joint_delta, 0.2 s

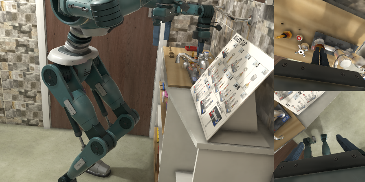R joints 91 37 -72 112 -82 107 -104, 397 -125 969, 0 0 -100, 0 -100 0, 110. L joints 78 48 -77 98 82 -94 76, 482 234 847, 1 0 -100, 46 -89 0, 5. Torso joints 303. Base. Camera 751 -1168 1204, -36 85 -38, 91 41 7

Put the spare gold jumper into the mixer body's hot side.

R499500499500499500500500 L495500498498496506498496
